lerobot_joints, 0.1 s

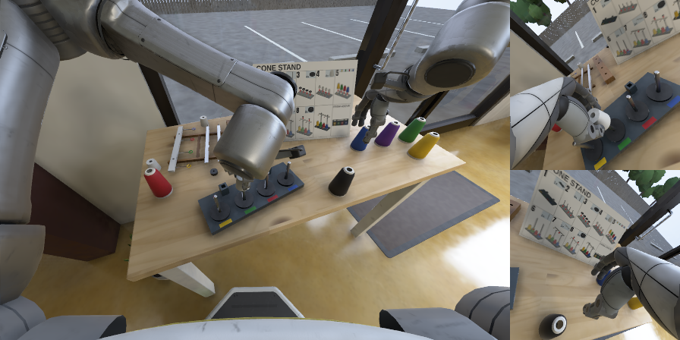R joints 107 92 -89 122 -100 72 -114, 523 -303 203, 0 -1 -100, 98 -17 0, 60, tips 12 12 134, 26 89 136, 7 89 135, -11 43 71. L joints 112 36 -85 128 -100 96 -45, 416 25 126, 1 0 -100, -93 -35 -1, 28, tips 15 -28 134, 25 -73 135, 7 -72 135, -12 -47 60. Torso joints 579. Base. Camera 133 -3 476, 67 -1 -74, -2 -100 0
{"right_j1.pos": 107.1, "right_j2.pos": 92.1, "right_j3.pos": -89.3, "right_j4.pos": 122.2, "right_j5.pos": -99.5, "right_j6.pos": 71.7, "right_j7.pos": -114.4, "right_grip.pos": 58, "right_thumb_x.pos": 12.3, "right_thumb_y.pos": 12.3, "right_thumb_z.pos": 134.1, "right_index_x.pos": 25.6, "right_index_y.pos": 89.1, "right_index_z.pos": 135.8, "right_middle_x.pos": 6.9, "right_middle_y.pos": 88.7, "right_middle_z.pos": 135.0, "right_ring_x.pos": -10.6, "right_ring_y.pos": 43.3, "right_ring_z.pos": 71.0, "left_j1.pos": 112.5, "left_j2.pos": 36.3, "left_j3.pos": -85.4, "left_j4.pos": 127.9, "left_j5.pos": -99.6, "left_j6.pos": 95.9, "left_j7.pos": -45.5, "left_grip.pos": 27, "left_thumb_x.pos": 15.0, "left_thumb_y.pos": -28.4, "left_thumb_z.pos": 133.7, "left_index_x.pos": 25.3, "left_index_y.pos": -72.9, "left_index_z.pos": 134.9, "left_middle_x.pos": 7.0, "left_middle_y.pos": -72.5, "left_middle_z.pos": 134.7, "left_ring_x.pos": -11.6, "left_ring_y.pos": -47.0, "left_ring_z.pos": 60.3, "t1.pos": 578.8, "forward.pos": 0.0, "left.pos": 0.0, "turn_left.pos": 0.0}

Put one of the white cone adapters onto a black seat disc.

{"right_j1.pos": 107.0, "right_j2.pos": 92.1, "right_j3.pos": -89.3, "right_j4.pos": 122.2, "right_j5.pos": -99.5, "right_j6.pos": 71.7, "right_j7.pos": -114.4, "right_grip.pos": 58, "right_thumb_x.pos": 12.2, "right_thumb_y.pos": 12.9, "right_thumb_z.pos": 134.1, "right_index_x.pos": 25.6, "right_index_y.pos": 89.3, "right_index_z.pos": 135.8, "right_middle_x.pos": 6.8, "right_middle_y.pos": 88.8, "right_middle_z.pos": 135.0, "right_ring_x.pos": -10.7, "right_ring_y.pos": 43.3, "right_ring_z.pos": 71.1, "left_j1.pos": 111.1, "left_j2.pos": 35.1, "left_j3.pos": -86.6, "left_j4.pos": 128.3, "left_j5.pos": -101.6, "left_j6.pos": 95.7, "left_j7.pos": -43.9, "left_grip.pos": 13, "left_thumb_x.pos": 13.9, "left_thumb_y.pos": -36.3, "left_thumb_z.pos": 132.6, "left_index_x.pos": 24.7, "left_index_y.pos": -69.4, "left_index_z.pos": 134.1, "left_middle_x.pos": 7.0, "left_middle_y.pos": -68.6, "left_middle_z.pos": 133.3, "left_ring_x.pos": -11.6, "left_ring_y.pos": -47.0, "left_ring_z.pos": 60.3, "t1.pos": 578.8, "forward.pos": 0.0, "left.pos": 0.0, "turn_left.pos": 0.0}
